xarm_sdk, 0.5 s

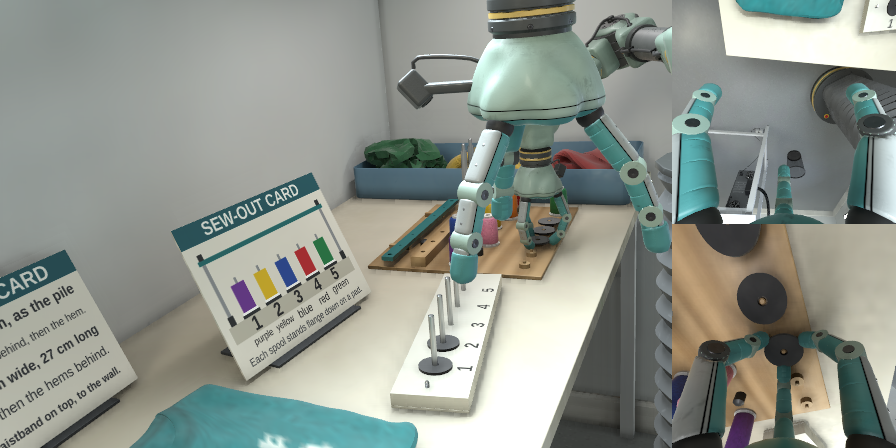R 244 -469 23, 0 0 -100, -14 99 0, 40, tips 0 -28 147, 24 13 147, -25 14 147. L 554 318 321, 0 0 -100, 0 -100 0, 142, tips 0 82 147, 71 -41 147, -71 -41 147. Camera 753 822 506, -9 -95 -29, -99 12 -11
right.set_servo_cartesian([244.4, -469.2, 22.9, 180.0, 0.1, -172.2])
right.set_gripper_position(238)
right.move_thumb(0.0, -28.0, 146.8)
right.move_index(23.7, 13.4, 146.5)
right.move_middle(-24.7, 14.1, 146.7)
left.set_servo_cartesian([553.9, 318.1, 321.4, 180.0, 0.1, 0.1])
left.set_gripper_position(850)
left.move_thumb(0.0, 82.0, 146.6)
left.move_index(71.1, -41.0, 146.5)
left.move_middle(-71.1, -41.1, 146.5)

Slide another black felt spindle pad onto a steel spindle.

right.set_servo_cartesian([287.2, -418.5, 62.2, 179.9, 0.1, -172.1])
right.set_gripper_position(145)
right.move_thumb(0.0, -23.9, 145.6)
right.move_index(18.5, 11.1, 144.8)
right.move_middle(-18.6, 10.8, 144.8)
left.set_servo_cartesian([553.8, 317.9, 321.5, 180.0, 0.1, 0.1])
